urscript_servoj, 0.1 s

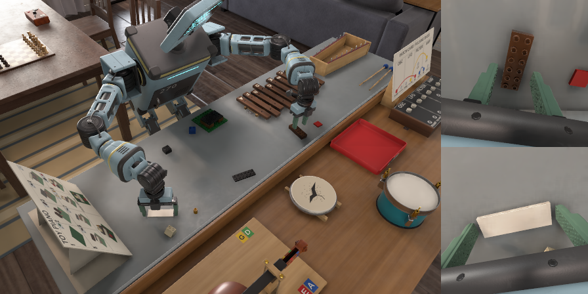R joints 121 50 -91 68 -91 86 -125, 624 -417 13, 1 0 -100, 60 80 1, 109. L joints 132 41 -103 70 98 -85 21, 635 328 56, 0 0 -100, 14 99 0, 46. Torso joints 297. Base. Camera 1292 -659 1039, -55 44 -71, 62 79 0
servoj([2.1202, 0.8646, -1.5901, 1.1857, -1.5802, 1.4974, -2.1732]) # right
rq_move(3) # right
servoj([2.3110, 0.7130, -1.7902, 1.2250, 1.7169, -1.4920, 0.3584]) # left
rq_move(148) # left
set_torso([0.297])
set_base([0.000, 0.000, 0.0000])

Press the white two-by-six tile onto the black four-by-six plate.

rq_move(96) # right
